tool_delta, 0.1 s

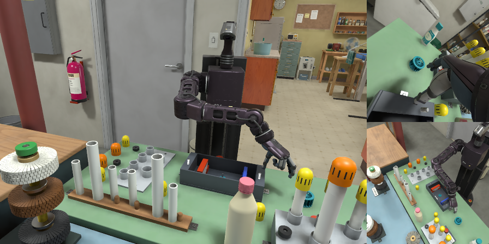R 341 462 728, 2 100 -6, 82 -5 -57, 78, tips 13 -6 104, 20 85 106, 5 85 105, -9 34 55, -18 33 50. Base. Camera 1451, 1 37 93, 100 -3 0

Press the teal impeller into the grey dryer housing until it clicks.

R513555519503502513499t500500500i500500500m500500500r500500500l500500500 B500500500
